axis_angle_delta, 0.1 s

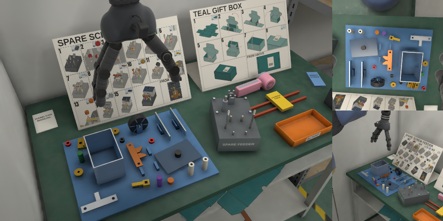R 684 -119 320, -20 7 -98, 35 94 -1, 152, tips 0 -92 177, 15 90 178, -15 90 178. Base. Camera 268 198 734, 52 -51 -69, -69 -72 0

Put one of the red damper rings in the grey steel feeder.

position: 0.9 -0.4 0.0; rotation: 0.63 -0.77 -0.12 0.1; thumb: 0.0 0.0 0.0; index: 0.0 0.0 0.0; middle: 0.0 0.0 0.0
base: 0.0 0.0 0.0
